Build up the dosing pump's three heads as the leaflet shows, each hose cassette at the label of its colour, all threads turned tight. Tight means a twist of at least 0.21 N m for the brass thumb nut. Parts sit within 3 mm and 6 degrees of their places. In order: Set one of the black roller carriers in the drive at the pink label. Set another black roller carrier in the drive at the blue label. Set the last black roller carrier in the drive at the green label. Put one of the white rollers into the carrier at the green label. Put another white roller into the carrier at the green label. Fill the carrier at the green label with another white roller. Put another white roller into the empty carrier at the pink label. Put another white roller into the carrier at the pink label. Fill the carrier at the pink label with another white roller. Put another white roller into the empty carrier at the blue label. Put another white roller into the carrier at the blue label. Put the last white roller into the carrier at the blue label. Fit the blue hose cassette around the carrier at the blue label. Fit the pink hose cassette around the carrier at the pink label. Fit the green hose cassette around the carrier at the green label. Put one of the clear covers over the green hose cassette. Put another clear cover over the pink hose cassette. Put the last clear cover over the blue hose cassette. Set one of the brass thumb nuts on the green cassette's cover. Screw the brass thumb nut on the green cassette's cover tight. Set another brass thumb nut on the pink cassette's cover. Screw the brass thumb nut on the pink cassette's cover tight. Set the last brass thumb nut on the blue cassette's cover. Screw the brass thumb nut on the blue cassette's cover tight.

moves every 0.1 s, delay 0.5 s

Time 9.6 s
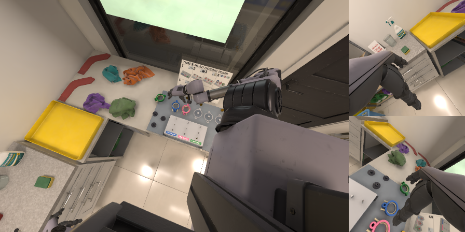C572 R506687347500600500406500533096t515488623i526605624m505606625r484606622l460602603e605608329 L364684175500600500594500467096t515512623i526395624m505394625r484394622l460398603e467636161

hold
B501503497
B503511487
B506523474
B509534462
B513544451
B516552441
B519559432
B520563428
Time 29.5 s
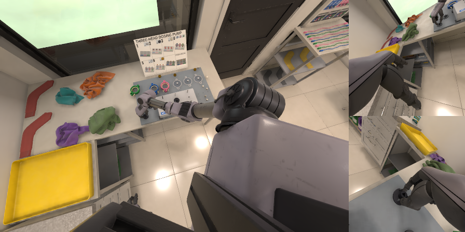C572 R436726325500600500419500441005t515531625i521558626m505543574r489540566l473537559e515645302 L456678187500600500578500437096t515512623i526395624m505394625r484394622l460398603e552638155

R503486502
R508474505500501500500t502509497m500500497r500501497l500501498
R518471511500504500500
R526475515500507500500t503509498i499490497m500500497r500501498l500501498
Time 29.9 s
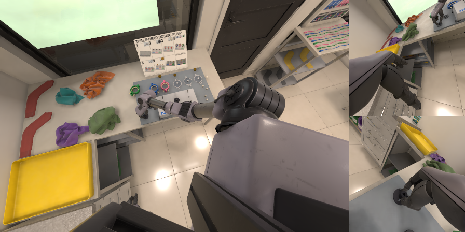C572 R436726325500600500419500441003t514532624i521558625m505543570r489541562l473537556e515645302 L456678187500600500578500437096t515512623i526395624m505394625r484394622l460398603e552638155

R531481517500512500500m500501498r500501498l500501498
R532485518499517500500m500501498r500501499
R535488520499519500500t502510497m500501499l500501499
R539488523500519500500
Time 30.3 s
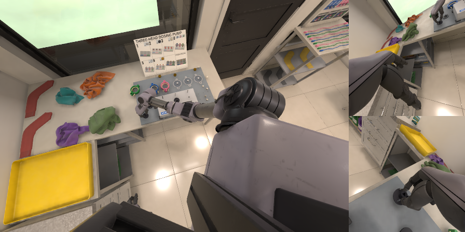C572 R437720326500600500419500441003t514533624i521558625m505543567r488541558l473538554e519646302 L456678187500600500578500437096t515512623i526395624m505394625r484394622l460398603e552638155

R540489523500519500500
R537491521500519500500
R532492519500517500500
R528494516500514500500
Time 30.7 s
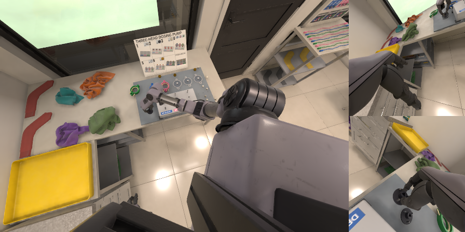C572 R449711333500600500410500455004t515532624i521558626m505544563r488542556l473539551e537648306 L456678187500600500578500437096t515512623i526395624m505394625r484394622l460398603e552638154

R523497514500509500500
R518501510
R510501506
R503501502
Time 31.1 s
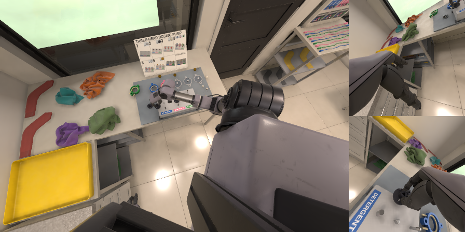C572 R465707342500600500402500482004t514533624i521558626m505545563r488542556l472540551e559645312 L456678187500600500578500437096t515512623i526395624m505394625r484394622l460398603e551638154

hold
hold
hold
R500501501499501501500
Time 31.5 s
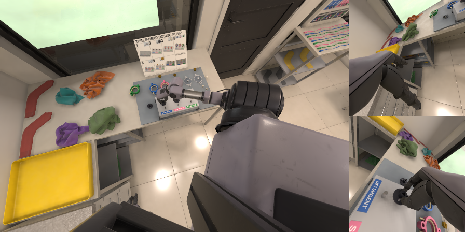C572 R475705348500600500400500496004t514533624i521558626m505545563r488542556l472540551e570639317 L456678187500600500578500437096t515512623i526395624m505394625r484394622l460398603e552638154

R499502501499502501500
R500502501499503501500
R499502500498503501500
R500502501498503501500
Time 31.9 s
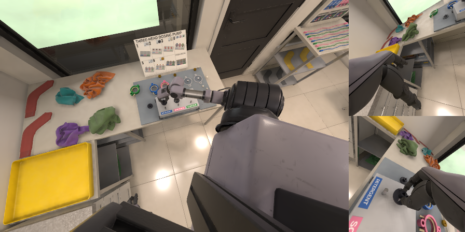C572 R476705348500600500400500496003t514533624i521558626m505545563r488542556l472540551e571638318 L456678187500600500578500437096t515512623i526395624m505394625r484394622l460398603e552638155

R499502502499502501500
R500507501499501501500
R500511499
R500512499
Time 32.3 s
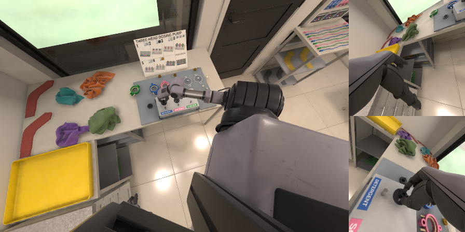C572 R475706348499600499400499499003t514533624i521558626m505545563r488542556l472540551e571639318 L456678187500600500578500437096t515512623i526395624m505394625r484394622l460398603e552638155

R500509500
R500505500
R500502500
hold
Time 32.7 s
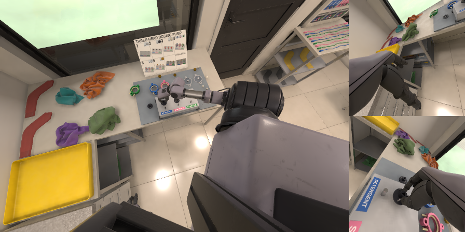C572 R475708349497600496400497501003t514533624i521558626m505545563r488542556l472540551e571639317 L456678187500600500578500437096t515512623i526395624m505394625r484394622l460398603e552638155

hold
Rt501505499i499495498
Rt500500501i500499500
Rt500499500i500501500
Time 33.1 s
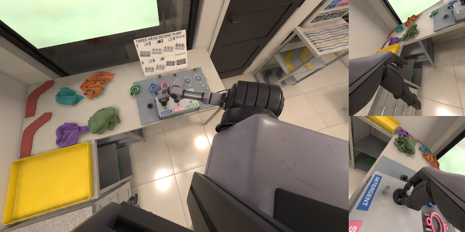C572 R475711349497600496400497501004t514533624i521558626m505545563r488542556l472540551e569640316 L456678187500600500578500437096t515512623i526395624m505394625r484394622l460398603e552638155

hold
Rt500499499i500501499
Ri500501500
Rt500495500i500505500m500500501
Rt501492500i501507500m500499505r500498505l500499504
Rt501494501m500500506r500497506
Rt501496501m500500506r500498506l500499505
Rm500500506r500500505l500499504
Rm500499505l500499504
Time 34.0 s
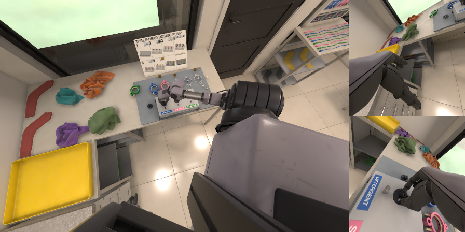C572 R475712349497600496400497501007t514531624i522560626m505545563r488542556l472540551e569640316 L456678187500600500578500437096t515512623i526395624m505394625r484394622l460398603e552638155

R500500500r500500502
Rr500500501
R499494500t500500499r500500501
R497482500t500502500
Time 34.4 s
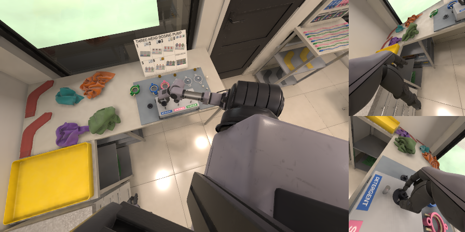C572 R475711349497600496400497501016t515524624i522567626m505544569r489540562l473539555e569640316 L456678187500600500578500437096t515512623i526395624m505394625r484394622l460398603e552638155

R492478501500502500500t500501500i500502500
R485485501500506500500
R479496499500514499500
R477504499501524499500
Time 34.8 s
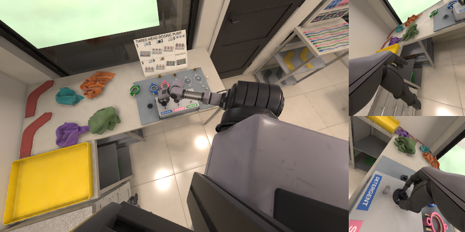C572 R475711349497600496400497501017t515523625i522567626m505543574r489540565l473538559e569640316 L456678187500600500578500437096t515512623i526395624m505394625r484394622l460398603e552638155

R475511500501533498500
R471516500501536498500
R467518500501538498500
R468519499502538498500
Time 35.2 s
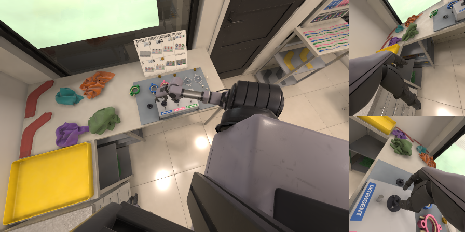C572 R471704349497600497400498507017t515524625i522568626m505543574r489540566l473538559e569640317 L456678187500600500578500437096t515512623i526395624m505394625r484394622l460398603e552638155

R472518499502534499500
R476516499502527499500
R480517499501518499500
R483519499501509500500
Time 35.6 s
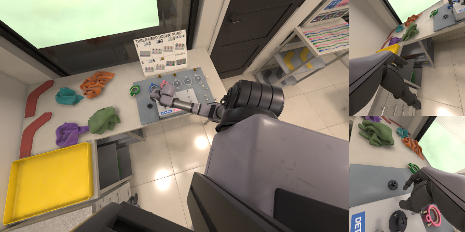C572 R460709349499600498414500551017t515524625i522569626m505543574r489540566l473538559e555649302 L456678187500600499578500437096t515512623i526395624m505394625r484394622l460398603e552638155

R489516499
R495509500
hold
hold
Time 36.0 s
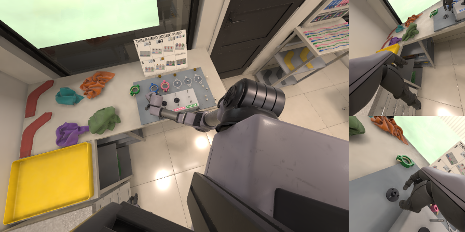C572 R449716349500600499444501583017t515524625i522569626m505543574r489540566l473538559e534652290 L456678187500600499578500437096t515512623i526395624m505394625r484394622l460398603e552638155

hold
hold
R501505500
R502510500t500502500i500498500
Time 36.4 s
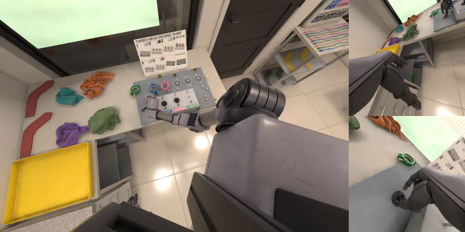C572 R445722349500600500448500585017t515524625i522569626m505543574r489540566l473538559e526650290 L456678187500600500578500437096t515512623i526395624m505394625r484394622l460398603e552638155

R502511500t500506500i500495500
R500508500500499500500
Rt500505500i500495500
Rt500505500i500495500
Rt500505500i500495500
Rt500505500i500494500
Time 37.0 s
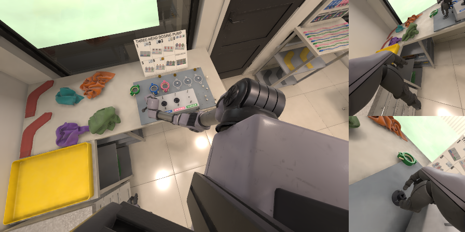C572 R445724349500600500448500585016t515525625i522568626m505543574r489540566l473538559e526650290 L456678187500600500578500437096t515512623i526395624m505394625r484394622l460398603e552638155

Rt501504499i500496499
Rt501505498i500494498m500500497r500500497l500500498
Rt501508497i499493497
Rt501509498i499491498m500500497r500500497l500500497
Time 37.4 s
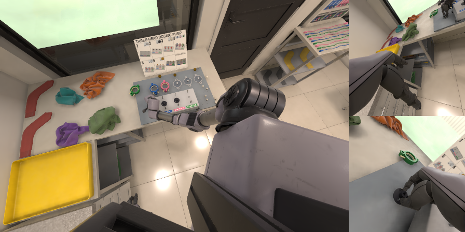C572 R445726349500600500447500585006t515531625i522562626m505543574r489540566l473538559e525650290 L456678187500600500578500437096t515512623i526395624m505394625r484394622l460398603e552638155

Rt501509498i499492498m500500497r500500497
Rm500500497l500500498
R500498500t502509498i499491497m500500497r500500497l500500498
R500486500m500500497r500501498
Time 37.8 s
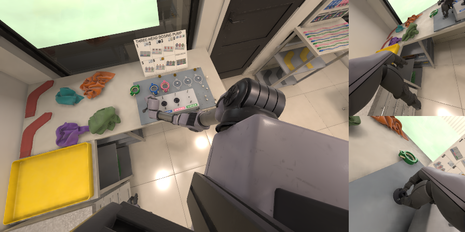C572 R445726349500600500447500585004t515533625i522560626m505543573r489540565l473538559e525650290 L456678187500600500578500437096t515512623i526395624m505394625r484394622l460398603e552638155

R501471500t502510498r500501498l500501498
R503458501m500501498
R507451501t502510497i499490496m500501498r500501498
R514451502t502511497i499489496m500501498l500501499
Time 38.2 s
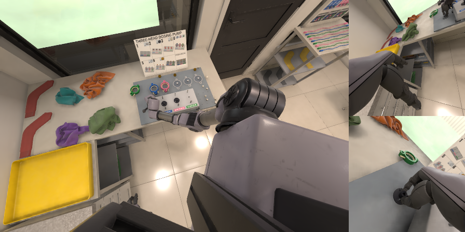C572 R445726349500600500447500585003t514533625i522559626m505543569r489540561l473538556e525650290 L456678187500600500578500437096t515512623i526395624m505394625r484394622l460398603e552638155

R520457503500502499500t503512496i499488496r500501498l500501498
R522471503500507499500m500500499
R521486503500512500500m500500499r500501499l500501499
R528496504500516500500
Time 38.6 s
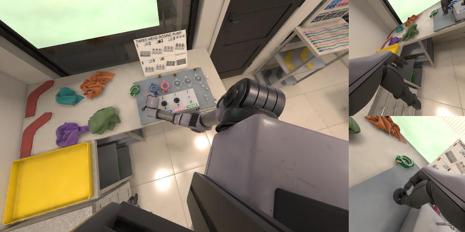C572 R446715349500600500447500585003t514534625i522559626m505544566r488541559l473538553e529651289 L456678187500600500578500437096t515512623i526395624m505394625r484394622l460398603e552638155

R540501506500518499500
R548504508500519499500
R551506508500519500500
R552506508500519500500
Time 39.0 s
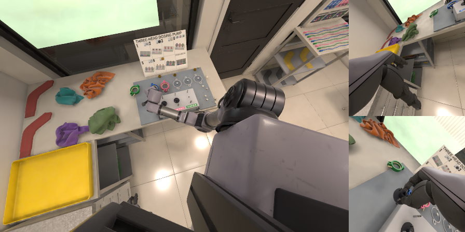C572 R453698350500600500451500587003t514534625i522559626m505545564r488542556l472539551e538652290 L456678187500600500578500437096t515512623i526395624m505394625r484394622l460398603e551638154

R554506508500519500500
R553506508500519500500
R552506508500519499500
R553506508500519499500
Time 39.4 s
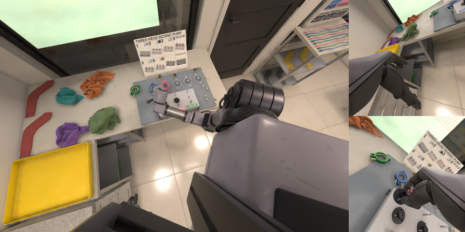C572 R469697352500600500474500597003t514534625i522559626m505545563r488543556l472540551e548652290 L456678187500600500578500437096t515512623i526395624m505394625r484394622l460398603e552638155

R552506508500519499500
R550505508500520500500
R544505507500519500500
R535504505500516500500
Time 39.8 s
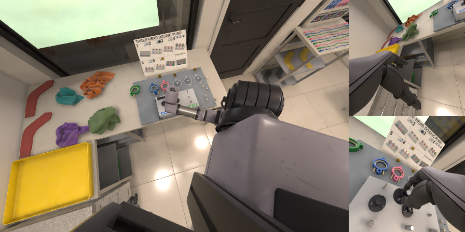C572 R491700356499600500501500600003t514534625i522559626m505545563r488543556l472540551e565649294 L456678187500600500578500437096t515512623i526395624m505394625r484394622l460398603e552638154

R526504503499512499500
R521506503499507499500
R517507503
R511505502
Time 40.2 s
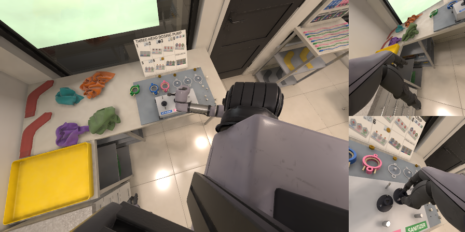C572 R512702359500600500529500596003t514534625i522559626m505545563r488543556l472540551e579642301 L456678187500600500578500437096t515512623i526395624m505394625r484394622l460398603e552638154

hold
hold
hold
hold
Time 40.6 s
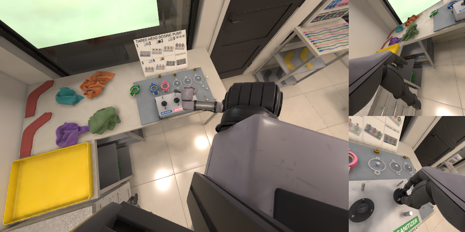C572 R525704361500600500546500589003t514534625i522559626m505545563r488543556l472540551e586637305 L456678187500600500578500437096t515512623i526395624m505394625r484394622l460398603e552638155

R500501499501501500500
R500501498502502500500
R500502498502503500500t504511497i499487495
R501502499502503500500
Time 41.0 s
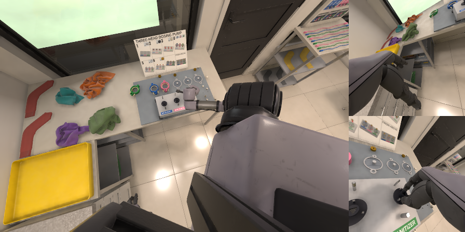C572 R527705361500600500546500589003t514534625i522559626m505545563r488543556l472540551e588635306 L456678187500600500578500437096t515512623i526395624m505394625r484394622l460398603e552638155

R501501499502503500500
R501502498502503500500
R500507498
R500511499
R500512500
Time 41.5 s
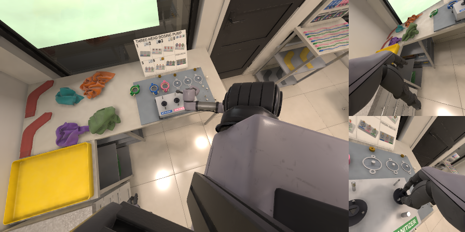C572 R528706361500600502548498588003t515534625i522559626m505545563r488543556l472540551e587636304 L456678187500600500578500437096t515512623i526395624m505394625r484394622l460398603e552638155

R500509501
R499505500
hold
hold
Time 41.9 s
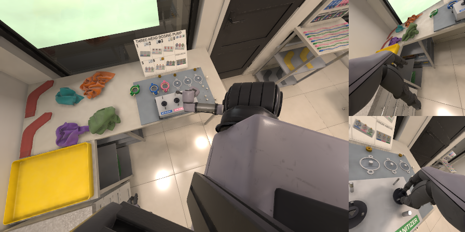C572 R528707360500600504551497586003t516534625i521559626m505545563r488543556l472540551e586638302 L456678187500600500578500437096t515512623i526395624m505394625r484394622l460398603e552638155

hold
Rt501506499i499494498
Rt501500500i500499500
Rt500499500i500501500
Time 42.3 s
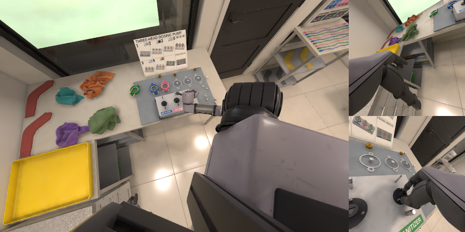C572 R528711360500600504551496586003t515534625i521559626m505545563r488543556l472540551e584639300 L456678187500600500578500437096t515512623i526395624m505394625r484394622l460398603e552638155

hold
Rt500499500
Ri500501500
Rt501495500i501504500m500500501
Rt501493499i501507499m500499505r500498504l500499504
Rt500495499i500505499m500500506r500497506
Ri500502500m500500506r500497507l500499505
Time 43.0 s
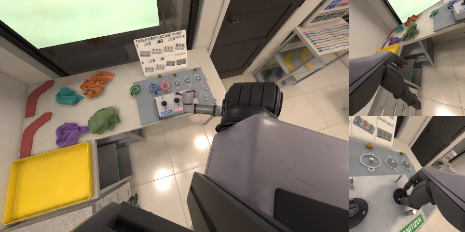C572 R528711360500600504551496586006t515532625i522561626m505545563r488543556l472540551e584639300 L456678187500600500578500437096t515512623i526395624m505394625r484394622l460398603e552638155

Rm500500506r500499506l500499504
Rt500501500l500499504
Rl500499502
Rm500500501r500500501
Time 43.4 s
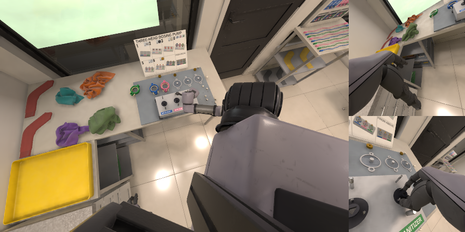C572 R528711360500600504551496586013t516527625i522566626m505544566r488542558l472539553e584639300 L456678187500600500578500437096t515512623i526395624m505394625r484394622l460398603e552638155

hold
hold
R499494500
R497484499
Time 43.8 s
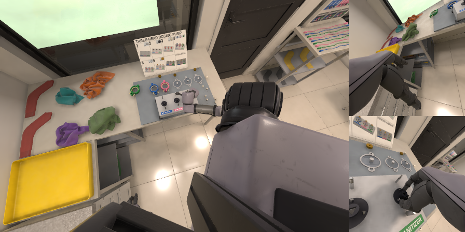C572 R528711360500600504551496586014t515526624i522567626m505544573r489540565l473538559e584639300 L456678187500600500578500437096t515512623i526395624m505394625r484394622l460398603e552638155

R489478495501501502500i500499500
R474479487502502505500
R462485481502504508500
R457490479503504509500
R461493482503503508500
R470496485502503507500
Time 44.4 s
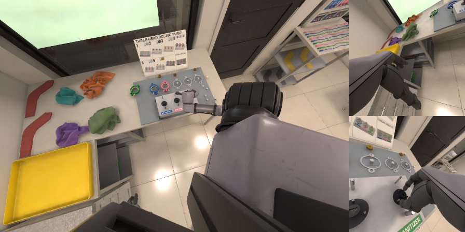C572 R527708360500600504551496586014t515527624i522567626m505544574r489540566l473538559e585639301 L456678187500600500578500437096t515512623i526395624m505394625r484394622l460398603e552638155

R481498491
R492499496
hold
hold
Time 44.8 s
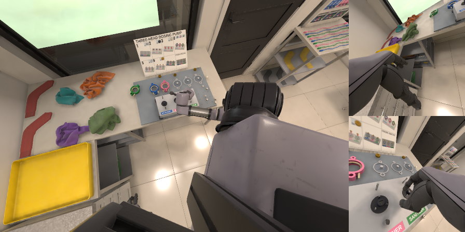C572 R513701354491599508555499583014t515527624i522566626m505544574r489540566l473538559e577645293 L456678187500600499578500437096t515512623i526395624m505394625r484394622l460398603e552638155

hold
B500500498
B501502490
B503504478
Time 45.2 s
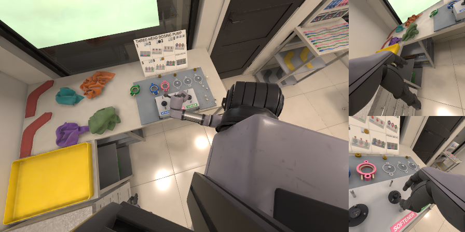C572 R504700349485598510558501582014t515527624i522566626m505544574r489540566l473538559e570648286 L456678187500600500578500437096t515512623i526395624m505394625r484394622l460398603e552638155

B505507466
B507510455
B508512446
B509513436
B510515428
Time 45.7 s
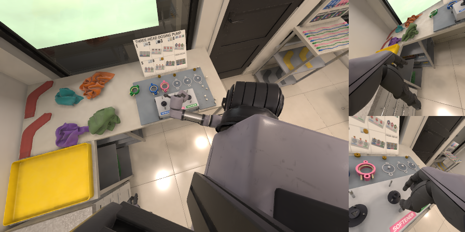C572 R505700349485598510558501581014t515527624i522566626m505544574r489540566l473538559e570648286 L456678188500600500577500437096t515512623i526395624m505394625r484394622l460398603e551638154

B511516424
B511516422
B512516419
B512516418
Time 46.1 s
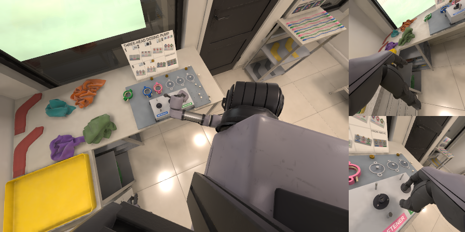C572 R506700349485598510559501581014t515527624i522566626m505544574r489540566l473538559e571648285 L454678188500600499576500435096t515512623i526395624m505394625r484394622l460398603e549638154

B512517420
B511516425
R500500500500500500500 B510515429
B509513437
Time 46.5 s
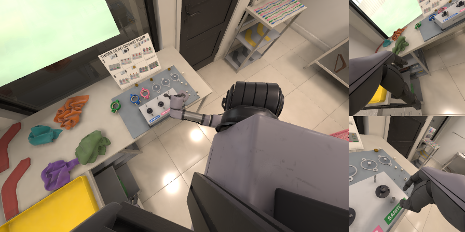C571 R512698350485598510560501580014t515527624i522566626m505544574r489540566l473538559e576646285 L459676189500600499576500435096t515512623i526395624m505394625r484394622l460398603e554636154

B508511444
B506509453
B505507464
B503505476
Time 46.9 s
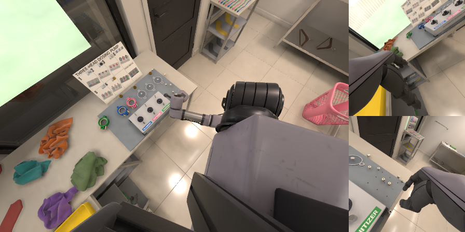C572 R511698348485598510560501580014t515527624i522566626m505544574r489540566l473538559e575647283 L458677187500600499576499435096t515512623i526395624m505394625r484394622l460398603e553636152

B502503489
hold
hold
hold
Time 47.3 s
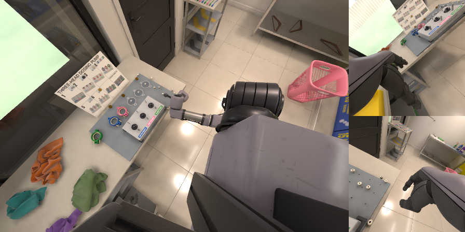C573 R512700349484598509558501581014t515527624i522566626m505544574r489540566l473538559e577648286 L461678188500600499577500436096t515512623i526395624m505394625r484394622l460398603e557638154

hold
R491510495500501502500
R480520490501502504500
R470530484502502506500
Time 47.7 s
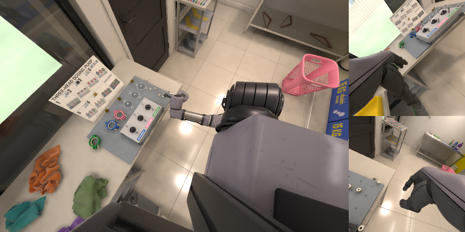C572 R509700349484598509557501582014t515527624i522566626m505544574r489540566l473538559e575648287 L462678187500600500578500438096t515512623i526395624m505394625r484394622l460398603e558638155

R466535482502502508500
R465537481502503509500
R466536482502504510500
R473530486
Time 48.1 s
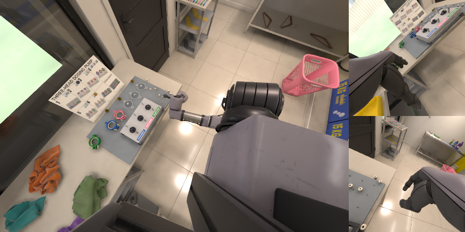C572 R507702348483598510557502582014t515527624i522566626m505544574r489540566l473538559e574649286 L462678187500600500578500438096t515512623i526395624m505394625r484394622l460398603e558638155

R481522491
R491511497500500501500
hold
hold
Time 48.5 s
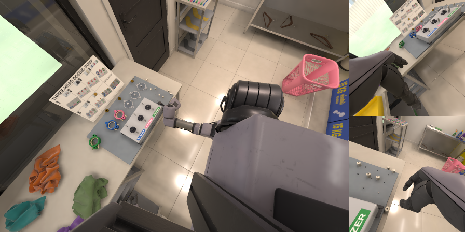C572 R492717341473595513560506580014t515527624i522566626m505544574r489540566l473538559e562652277 L462678187500600499578500438096t515512623i526395624m505394625r484394622l460398603e558638155

hold
hold
R498507501
R497513502t500501500i500497500
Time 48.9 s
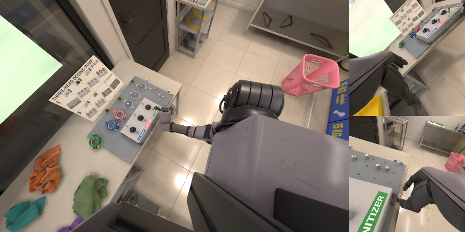C572 R485725338469594514561508579014t515527624i522566626m505544574r489540566l473538559e553652274 L462678187500600500578500438096t515512623i526395624m505394625r484394622l460398603e558638155

R497514502t500504500i500494500
R498510502i500494499
R498505501t500504500i500494499
Rt500504500i500495500
